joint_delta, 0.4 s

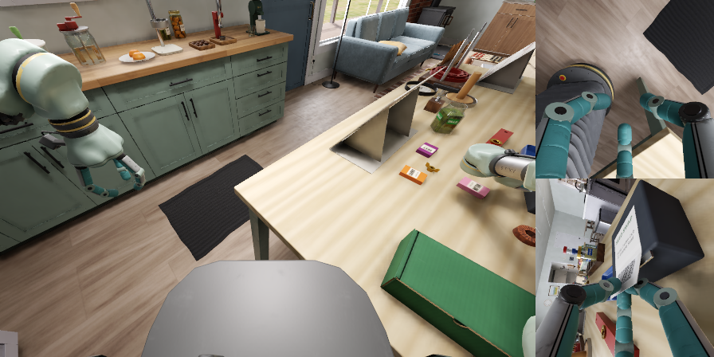R joints 89 55 -131 48 -163 81 105, 506 -815 862, 0 -95 -32, 22 31 -92, 2, tips 0 -13 147, 7 3 148, -6 3 148. L joints 99 64 -82 116 -126 129 32, 412 336 951, 0 0 -100, 91 42 0, 40, tips 0 29 147, 24 -14 146, -24 -14 147. Torso joints 263. Base. Head 0 47. Camera 105 -1 1298, 68 0 -73, 0 -100 0

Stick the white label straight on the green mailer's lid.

R619495445571495582434518t500524487i475486478m527485477 L496501500501500496502501i500500500m500500500 T502 B500500500
